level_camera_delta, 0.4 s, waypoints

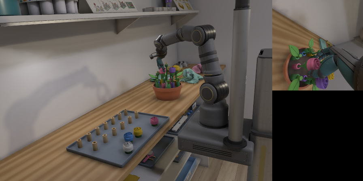R 144 316 1421, 23 97 4, -17 0 99, 40, tips 12 12 104, 20 64 105, 6 65 105. Base. Camera 524, -2 30 95, 100 8 0

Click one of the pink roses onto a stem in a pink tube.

R500491500500500500515t501492500i500508500m500508500 B500500500
